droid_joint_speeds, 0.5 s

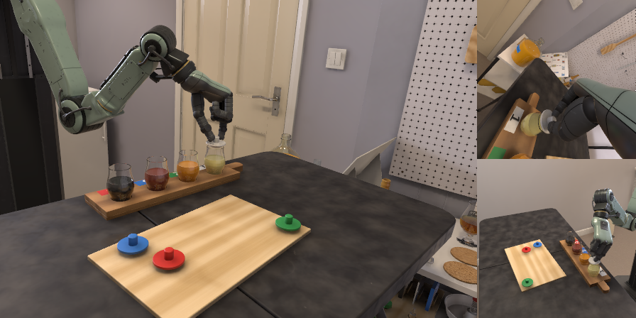R joints -11 20 115 23 -95 -54, 621 189 1055, 34 -8 -94, 36 93 5, 3, tips 20 40 148, 21 70 150, 8 54 78, -13 51 69. Torso joints 713. Camera 1181 -499 1293, -54 77 -32, 80 59 7

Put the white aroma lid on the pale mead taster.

[0.00, -0.03, -0.03, 0.00, 0.05, -0.02, 1.00, 0.000, 0.000, 0.000, 0.000, 0.000, 0.000, 0.000, 0.000, 0.000, 0.000, 0.000, 0.000, 0.000]
